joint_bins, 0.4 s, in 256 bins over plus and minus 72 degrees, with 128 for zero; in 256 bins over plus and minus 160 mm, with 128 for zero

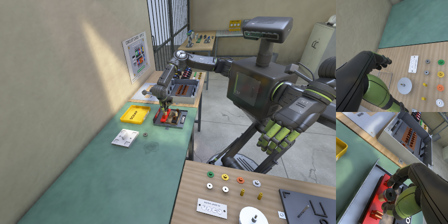R joints 107 30 -122 80 104 -107 171, 481 -276 929, 0 0 -100, -61 -79 0, 35, tips 15 22 124, 23 72 126, 6 72 125, -10 40 66, -21 39 59. L joints 107 85 -56 120 96 -103 35, 337 373 1172, 0 0 -100, -100 0 0, 96, tips 15 12 123, 21 -106 124, 4 -106 125, -13 -107 122, -28 -104 102. Torso joints 385. Base. Camera 737 584 1537, -25 -78 -58, -93 36 -8

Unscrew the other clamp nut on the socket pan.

128 127 128 127 128 127 128 85 128 131 128 128 126 128 128 126 128 128 128 128 128 128 128 128 128 128 128 128 128 128 255 128 128 128 128 128 128 128 128 128 128 128 128 128 128 128 128 128 128 128
